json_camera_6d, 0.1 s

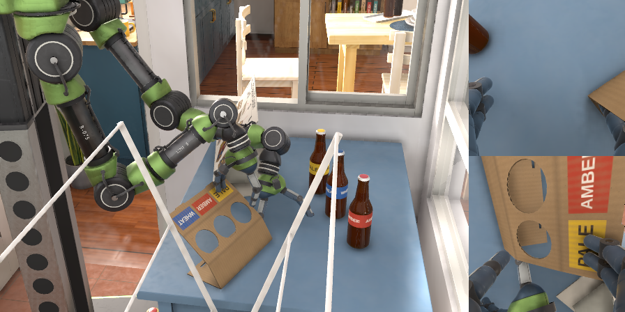R 6 102 1488, -11 83 55, -82 -39 42, 87, tips 0 -53 146, 12 51 147, -12 51 147. L 149 189 1554, 41 91 -5, -91 40 -13, 126, tips 0 71 145, 12 -71 146, -12 -71 146. Camera 1730, -3 -89 -46
{"right": {"position": [0.006, 0.102, 1.488], "rotation": [-0.561, 0.401, -0.724, -0.820, -0.389, 0.420], "gripper": 0.087, "thumb": [0.000, -0.053, 0.146], "index": [0.012, 0.051, 0.147], "middle": [-0.012, 0.051, 0.147]}, "left": {"position": [0.149, 0.189, 1.554], "rotation": [0.099, -0.099, -0.990, -0.906, 0.404, -0.131], "gripper": 0.126, "thumb": [0.000, 0.071, 0.145], "index": [0.012, -0.071, 0.146], "middle": [-0.012, -0.071, 0.146]}}

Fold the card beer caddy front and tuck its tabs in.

{"right": {"position": [-0.014, 0.137, 1.522], "rotation": [-0.561, 0.402, -0.724, -0.818, -0.406, 0.409], "gripper": 0.089, "thumb": [0.000, -0.053, 0.146], "index": [0.012, 0.053, 0.147], "middle": [-0.012, 0.052, 0.147]}, "left": {"position": [0.150, 0.198, 1.560], "rotation": [0.082, -0.075, -0.994, -0.892, 0.439, -0.107], "gripper": 0.111, "thumb": [0.000, 0.067, 0.148], "index": [0.012, -0.071, 0.146], "middle": [-0.012, -0.071, 0.146]}}
